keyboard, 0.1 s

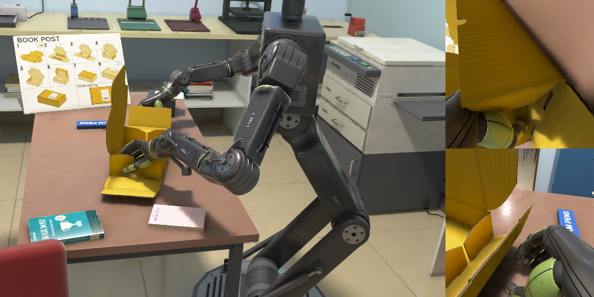R -213 723 1780, 0 83 -56, -99 -9 -13, 33, tips 15 23 124, 21 71 125, 3 71 125, -13 72 121, -27 74 109. L -242 745 1466, -77 63 -9, 7 -6 -100, 0, tips 14 -45 122, 16 -57 125, 5 -55 124, -13 -50 121, -28 -54 109. Base. Camera 762, 3 40 91, 100 -8 0

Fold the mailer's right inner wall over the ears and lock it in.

R> a1 r3 s9 j2 z2
